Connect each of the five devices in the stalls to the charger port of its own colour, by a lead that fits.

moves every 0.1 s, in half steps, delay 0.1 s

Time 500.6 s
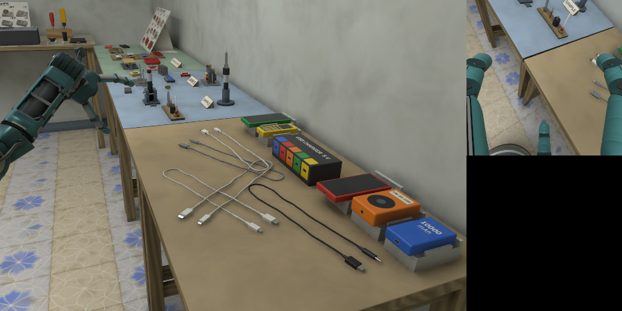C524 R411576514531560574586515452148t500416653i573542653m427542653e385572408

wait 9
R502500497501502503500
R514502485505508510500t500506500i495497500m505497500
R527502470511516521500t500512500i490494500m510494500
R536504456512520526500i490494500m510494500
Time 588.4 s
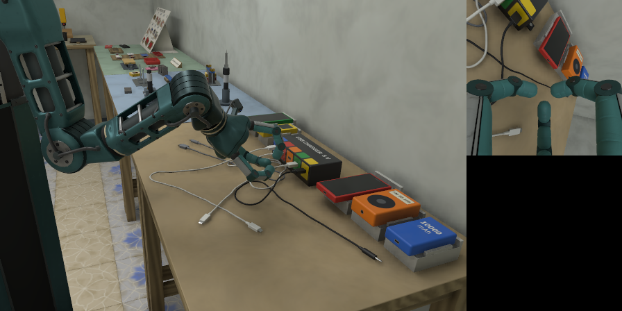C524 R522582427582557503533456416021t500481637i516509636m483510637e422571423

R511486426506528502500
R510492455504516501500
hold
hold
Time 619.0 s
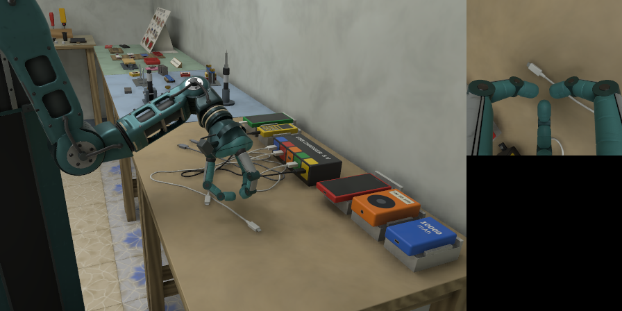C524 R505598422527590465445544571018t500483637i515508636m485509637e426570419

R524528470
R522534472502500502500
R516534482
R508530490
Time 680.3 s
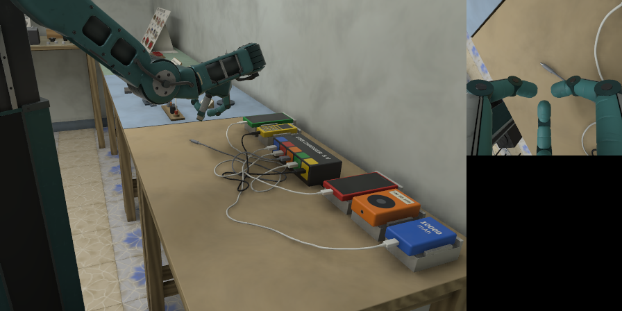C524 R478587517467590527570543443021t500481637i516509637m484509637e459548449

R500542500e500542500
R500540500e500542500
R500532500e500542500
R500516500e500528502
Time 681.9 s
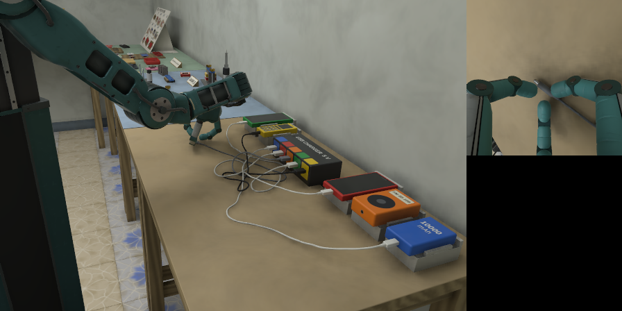C524 R471607522470593523573538443021t500481637i516509637m484509637e455559452

R500508502
hold
R500500500
hold
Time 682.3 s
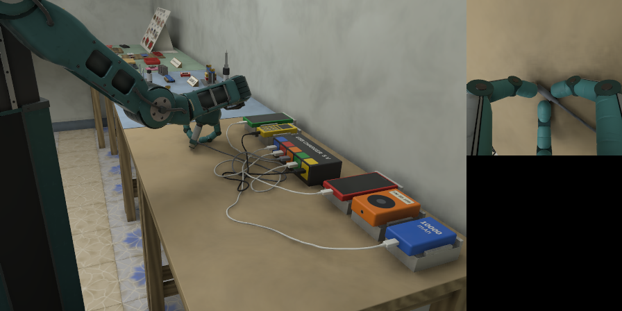C524 R471609522470593523573538443021t500481637i516509637m484509637e455559452

Rt500503500i498499500m503498500
R500502500504500504500t500505500i496497500m505497500
R500504500506502506500t500505500
R500504498504502504500t500504500i496498500m504497500
Rt500499500i499500500m501500500
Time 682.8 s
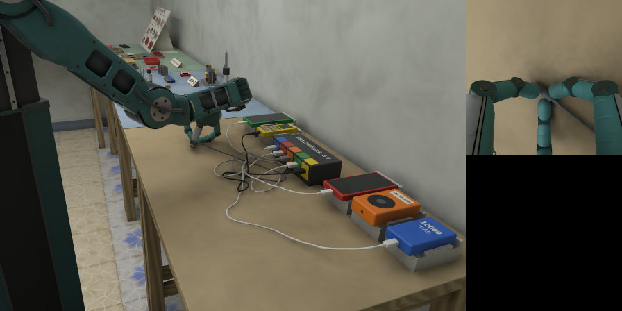C524 R471609522468591526571541443012t500486636i513507636m488507637e455559452

Rt500507495i490494493m511494492
Rt500514489i481489483m519489482
Rt500518486i477487477m523487476
Rt500511492i479488479m521488478
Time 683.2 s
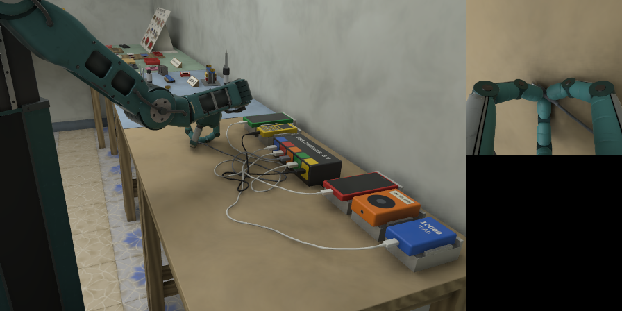C524 R471609522468591526571541443003t500494630i511506636m491505636e455559452

Rt500505498i482490483m519489482
Rt500502500i485491486m516491485
Rt500501501i486492488m514492487
Rt500502500i485491486m516491485
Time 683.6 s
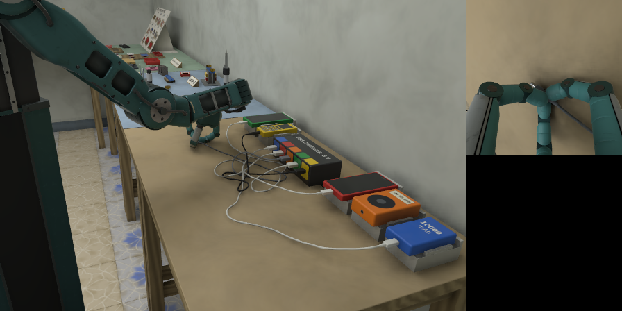C524 R471609522468591526571541443002t500496629i510506635m490506636e455559452

R498496500t500508495i478487477m523487476
R498488500t500509494i477487475m524486474
R500478500
R500470500
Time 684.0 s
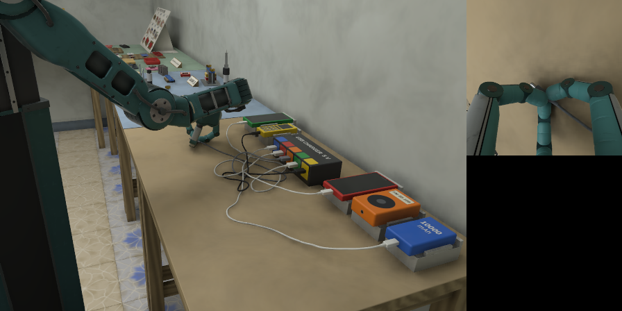C524 R471607522468591526571541443001t500496628i510506635m490506636e455559451

R500464500
R500464500
R500476500
hold
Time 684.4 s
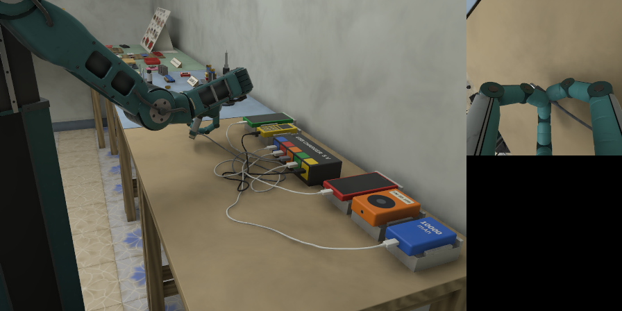C524 R471600522468591526571541443001t500497628i510506635m490506636e455559452

hold
hold
R514490474500514502500
R528480446500530502500
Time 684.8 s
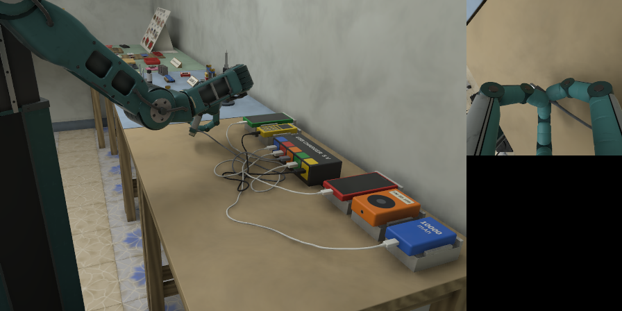C524 R471599522468591526570542442001t500497628i510506635m490506636e455559452

R538480428500536500500
R542486420500536500500
R544492418500536500500
R546494420500536500500
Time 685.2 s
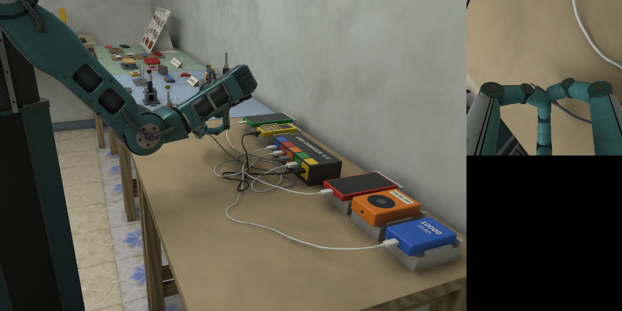C524 R481595504477591535550542424001t500497628i510506635m490506636e451570436

R546494420498536500500
R546496418498538500500
R546496418500538500500
R546498422500536500500
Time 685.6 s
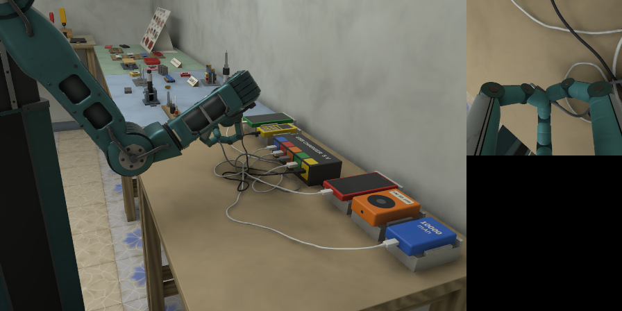C524 R491594489486591540529542414001t500497628i510506635m490506636e449574427

R546498424498536500500
R546500424498538500500
R546500426500538500500
R544500426500538500500
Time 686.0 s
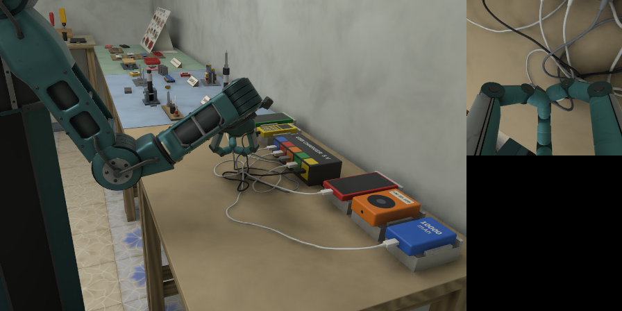C524 R502594470499591542501542409000t500498628i510506635m490506636e445577417

R544500426498538500500t500506496
R546500428498538500500
R546500430500538500500
R546502430500536498500
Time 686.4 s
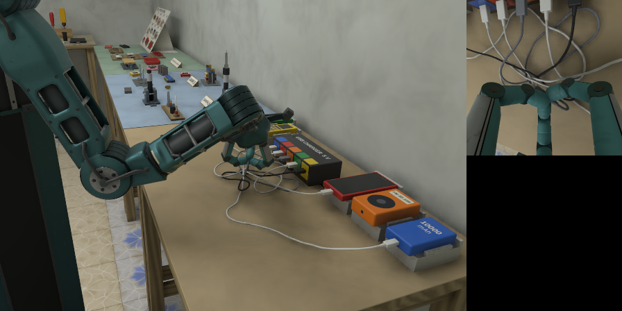C524 R513594454510591541475542413000t500498627i510506635m490506635e443578411

R546502430498536498500
R546502430498538500500
R548504432498538500500
R550504434498538500500
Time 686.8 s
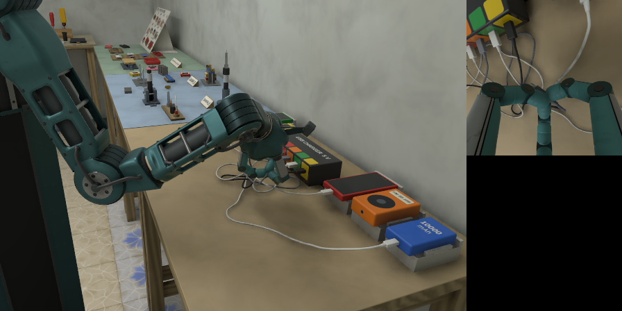C524 R523595439521591536452542423000t500498627i510506635m490506635e443578408

R550504434500538500500
R550504434500538498500
R552506434498538498500
R554506438498538500500
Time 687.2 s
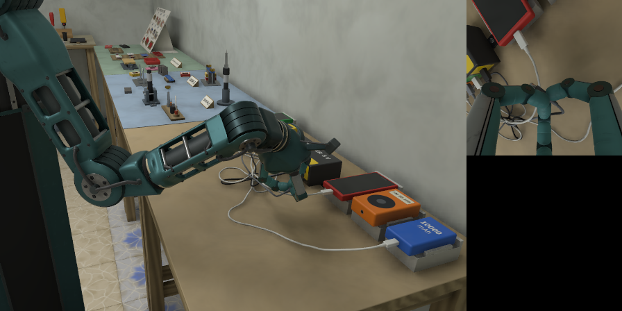C524 R533596426530591530434542437000t500498627i510506635m490506635e445578405

R554508440500538500500t500506497
R556510444500538498500
R558512452498536498500
R558512464498532500500
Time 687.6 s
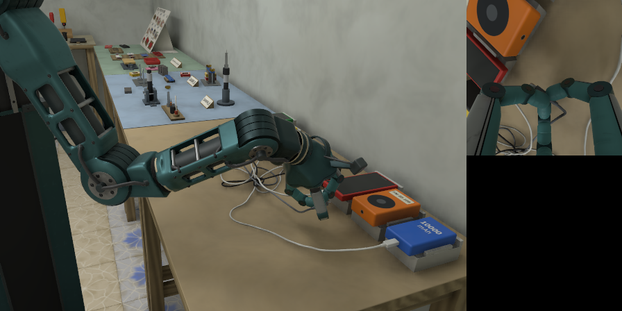C524 R547598412537591519418542461000t500498627i510506635m490506635e450575403

R554510482498520500500
R544508496
R524506502
hold
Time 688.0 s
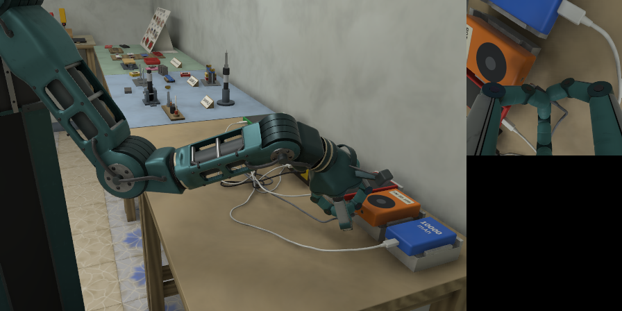C524 R556600410538591515415541468000t500498627i510506635m490506635e455572403

R500498500500500498500
R498498500
R500498502
R504498504
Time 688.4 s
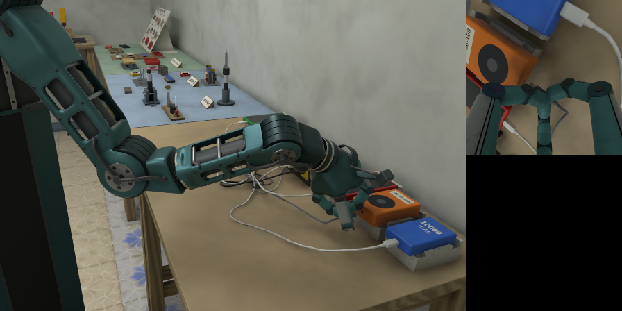C524 R557600410539591515415542468000t500498627i510506635m490506635e456572404

R508496506
R508496506
R508498504
R506500502
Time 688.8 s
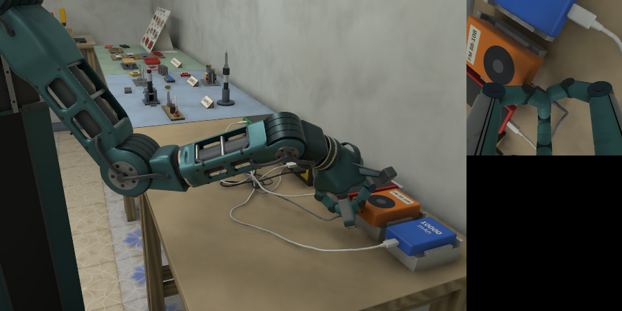C524 R558599411539591515415542468000t500498627i510506635m490506635e457571404

R506500502
R508498504
R508498504
hold
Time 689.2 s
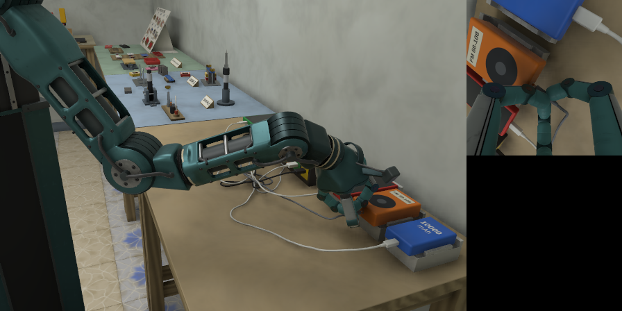C524 R560599412539591515415542468000t500499627i510506635m490506636e458570404

hold
hold
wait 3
R506498502
R510498504
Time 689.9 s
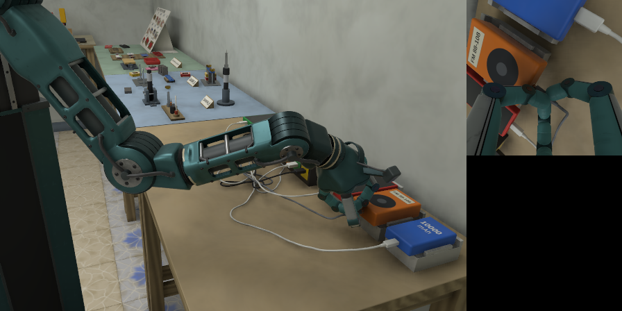C524 R560599412539591515415542468000t500499627i510506635m490506636e459570404

R514498504
R516500506
R516500506
R516500506
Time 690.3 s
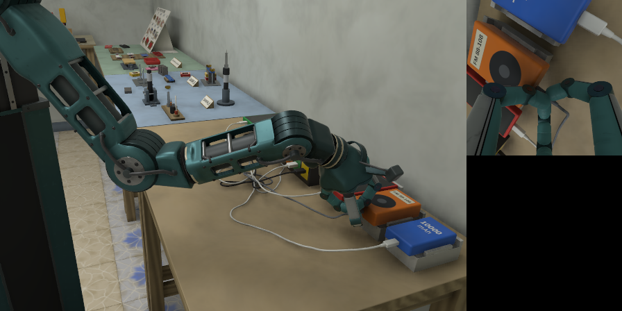C524 R561599412539591515415542468000t500499626i510506635m490506635e460569404

Rt500504498
hold
hold
R506500502i477487476m524486475
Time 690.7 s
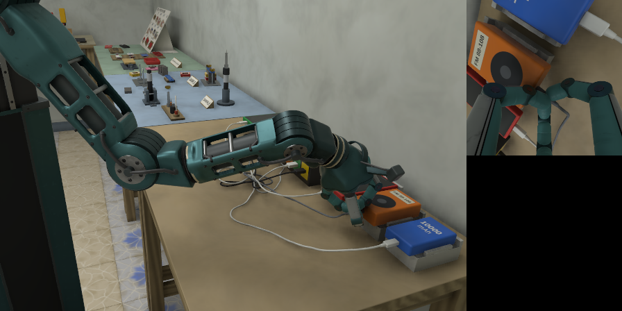C524 R561599412539591515415542468000t500500626i510506635m490506635e460569404

R498498500500500498500t500499502i483490484m518490483
R498500500502500494500t500489507i495497495m505497494
R496500500506500486500t500483510i505503501m495503501
R494496498510500476500t500484509i506504501m493504501
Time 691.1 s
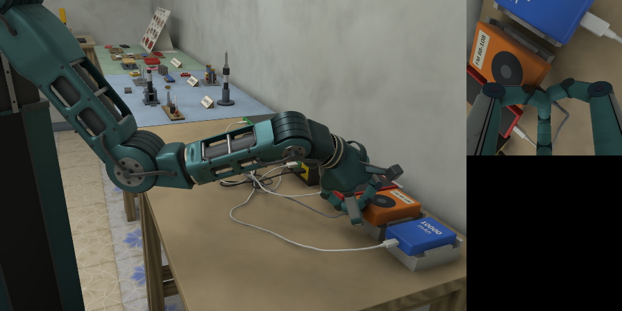C524 R561599412542589516417545469003t500495628i511506635m490506635e457571404

R490494496510500472500t500487507i507504502m493504502
R482490494512500470500t500492504i504502501m496503501
R474482490512500468500t500498501m499501500
R466472486512500470500i499500500
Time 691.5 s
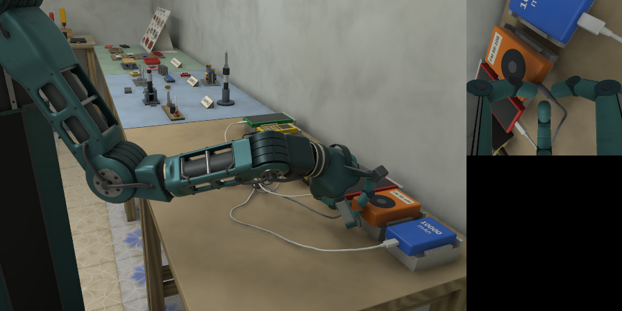C524 R559597412558579522426562472022t500480637i517510637m483510637e449576404

R458462484510500474500t500499499i502501500m498501500
R446448478506500482500t500493500i506504500m493504500
R438438476504500488500t500490500i509505500m491505500
R432434474504500492500
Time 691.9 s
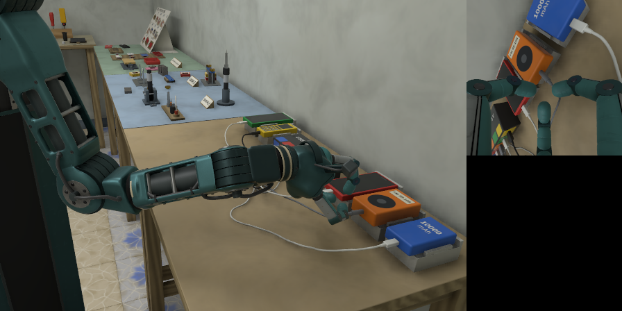C524 R551588408572565527440576477026t500478637i518511637m481511637e436581403

R430436472504500494500i505503500
R430436472502500494500m498501500
R432436474502500494500t500499500
R440440476502500496500
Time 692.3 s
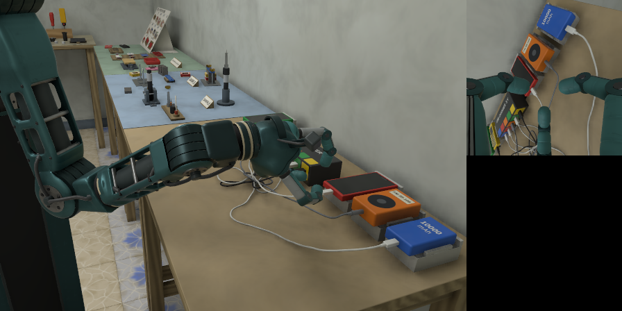C524 R536573402575559528444580479043t500470637i526515637m474515637e427583403

R450452480502498498500
R472472488
R492492496500500500500
hold
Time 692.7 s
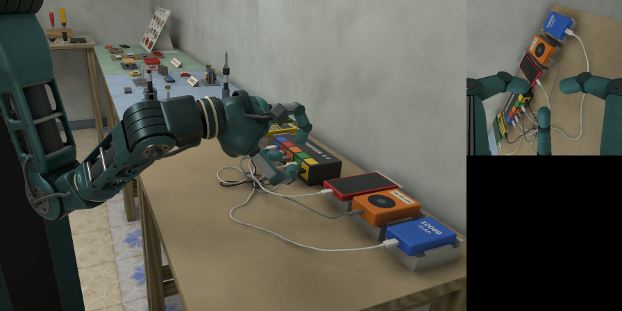C524 R525563398577557529447582480044t500470637i526515637m474515637e424583402

hold
hold
hold
hold
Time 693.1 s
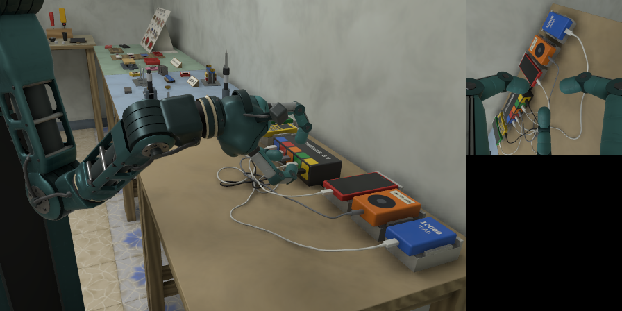C524 R525563398577557529446582480044t500470637i526515637m474515637e424583402

hold
hold
hold
hold
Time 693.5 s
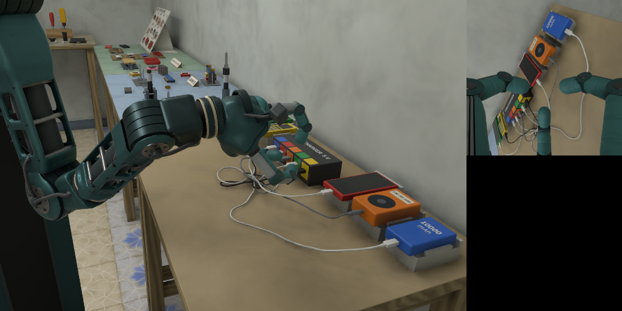C524 R525563398577557529446582480044t500470637i526515637m474515637e424583402

hold
hold
hold
hold
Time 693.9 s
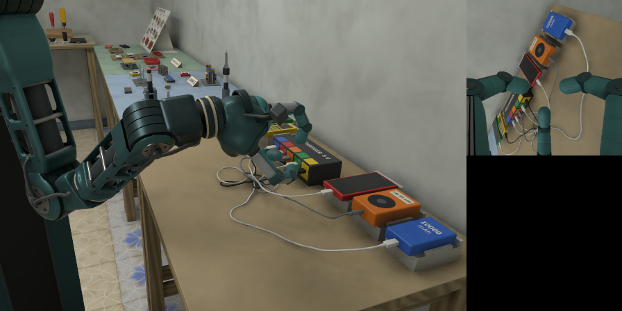C524 R525563398577557529446582480044t500470637i526515637m474515637e424583402

done
